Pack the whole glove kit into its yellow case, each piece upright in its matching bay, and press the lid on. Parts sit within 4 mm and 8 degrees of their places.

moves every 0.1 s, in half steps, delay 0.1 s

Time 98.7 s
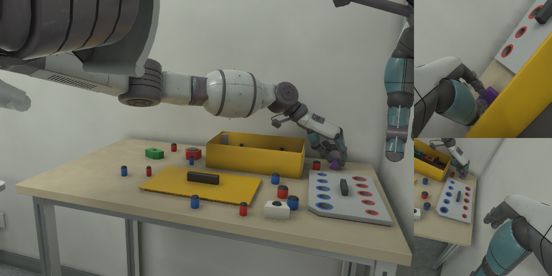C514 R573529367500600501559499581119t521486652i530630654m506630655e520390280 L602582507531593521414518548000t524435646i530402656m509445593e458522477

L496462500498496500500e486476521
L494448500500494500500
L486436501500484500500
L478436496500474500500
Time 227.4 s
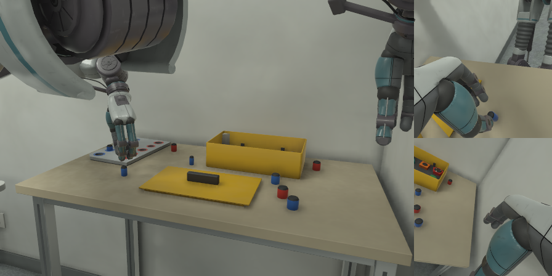C514 R580529386500600501559499581119t521486652i530630654m506630655e526390300 L443570480500600501447499585029t521467653i529417655m506417654e324489511

L500512502
L498524502
L498536502
L500540500
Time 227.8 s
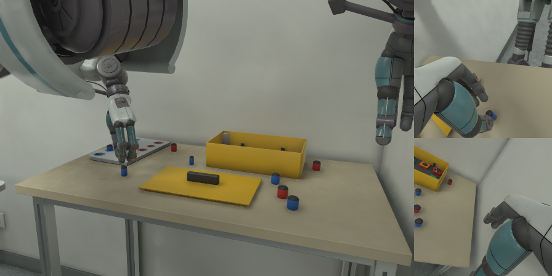C514 R580529386500600501559499581119t521486652i530630654m506630655e526390300 L442573480500600500447500585029t521467653i529417655m506417654e324490512

L500536500
L500526500
L500514500
L500506500
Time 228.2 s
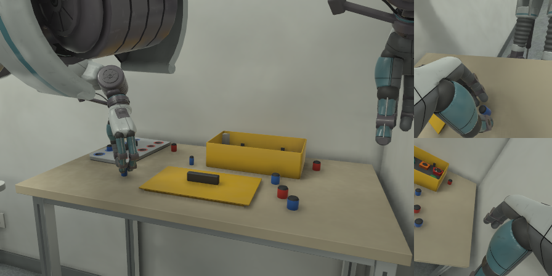C514 R580529386500600501559499581119t521486652i530630654m506630655e526390300 L442580480500600500447500585029t521467653i529417655m506417654e326493512

hold
hold
Lt500497500i500502500m500501500
Lt500494500i500505500m500504500
Lt500494500
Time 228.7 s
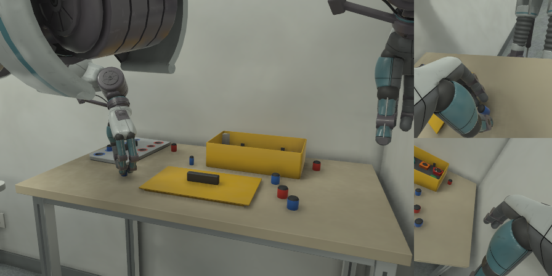C514 R580529386500600501559499581119t521486652i530630654m506630655e526390300 L442581480500600500447500585027t521465653i529418655m506418654e326493512

Lt500495500i500505500m500504500
Lt500495500i500505500m500504500
Lt500495500i500505500m500504500
Lt500495500i500505500m500504500
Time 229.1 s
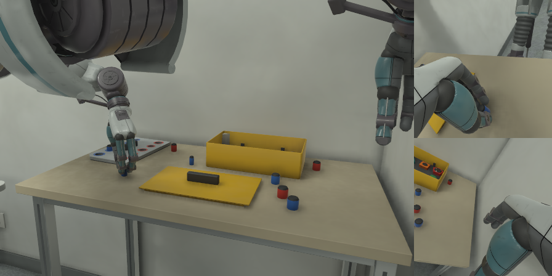C514 R580529386500600501559499581119t521486652i530630654m506630655e526390300 L442581480500600500447500585016t522459653i529424655m506422654e326493512

Lt500495500i500505500m500504500
Lt500498499i500501499m499500500
Lt500494497i500503498m500501499
Lt501489496i500506497m500502498
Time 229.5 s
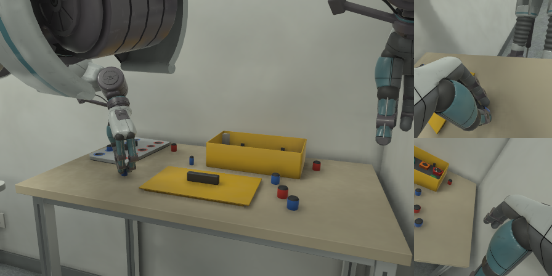C514 R580529386500600501559499581119t521486652i530630654m506630655e526390300 L442581480500600500447500585010t522456654i529428655m506425655e326493512

Lt501489496i500507498m501504498
L500498500t501490497
L500490500
L500478500
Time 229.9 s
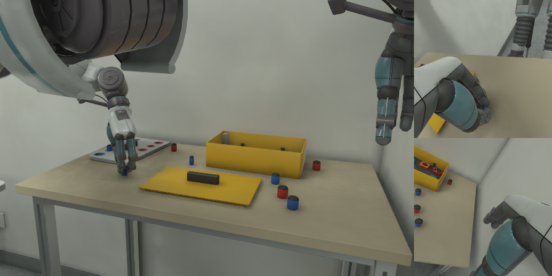C514 R580529386500600501559499581119t521486652i530630654m506630655e526390300 L442581480500600500447500585007t522454652i530429654m506425654e326493512

L500464502e496482498
L500452506
L497444518500494500500
L493444534500488500500
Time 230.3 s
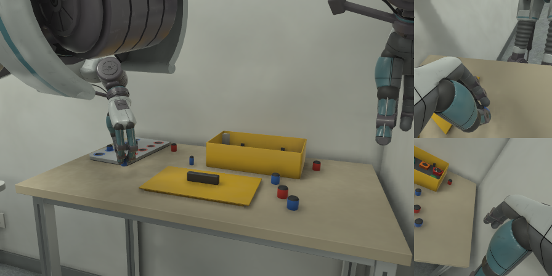C514 R580529386500600501559499581119t521486652i530630654m506630655e526390300 L442572481500600500446500584007t522454652i530429654m506425654e324490512

L488450557500482500500
L486460579500476500500
L483474595500468502500
L482488603500466502500
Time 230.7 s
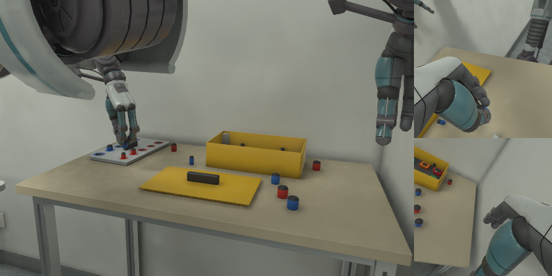C514 R580529386500600501559499581119t521486652i530630654m506630655e526390300 L440562494500600500434500575007t522454652i530429654m506425654e317488507

L482500607500466500500
L482506607500466500500
L480512605502464500500e483498487
L480514605502464500500e489492491
